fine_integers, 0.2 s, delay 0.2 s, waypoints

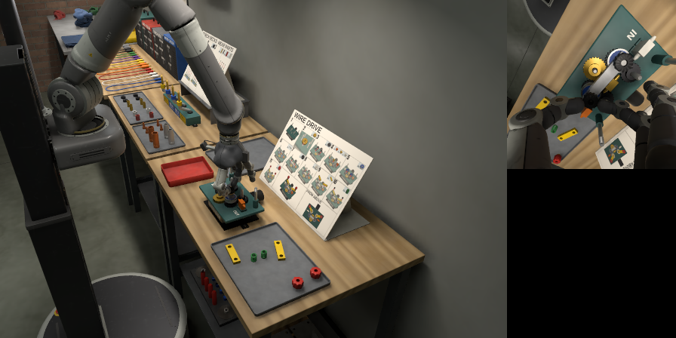R 442 -233 122, 0 0 -100, 82 57 0, 20, tips 0 -24 158, 30 96 176, 0 20 160, -30 96 176. Base. Camera -6 -1231 863, 40 75 -52, 89 -47 1
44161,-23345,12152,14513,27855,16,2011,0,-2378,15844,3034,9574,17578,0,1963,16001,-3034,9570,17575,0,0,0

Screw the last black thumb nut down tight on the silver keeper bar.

44054,-23370,12158,22517,21892,28,559,0,-1493,15376,3034,9597,17610,0,664,15364,-3034,9531,17593,-4,-3,1
